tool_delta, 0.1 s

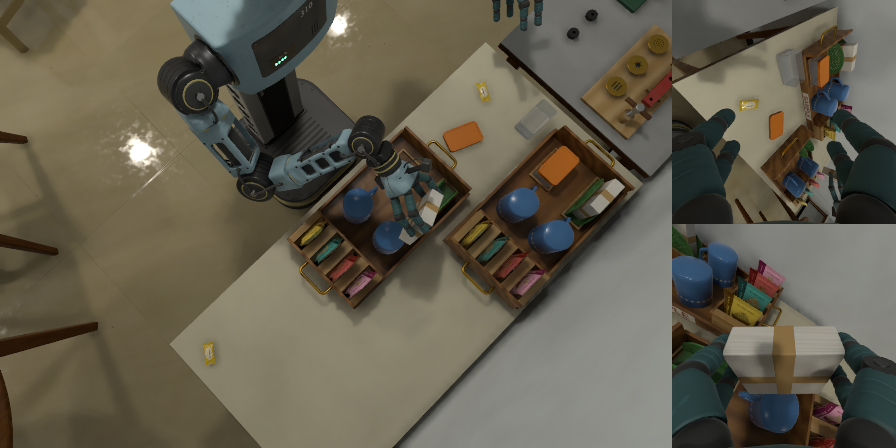R 186 1013 182, 60 53 -60, -39 -47 -80, 95, tips 18 -55 132, 19 56 132, -19 55 132, -19 -55 132. L 426 1028 658, 22 71 -67, 29 -70 -65, 94, tips 19 55 131, 19 -55 131, -19 -55 131, -19 55 131. Base. Camera 2021, -1 99 15, 100 1 0

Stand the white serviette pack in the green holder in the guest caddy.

R513469502497505525485t500507501i500488502m500490502r500510502 L500500500t500501500i500500500m500500500r500500500
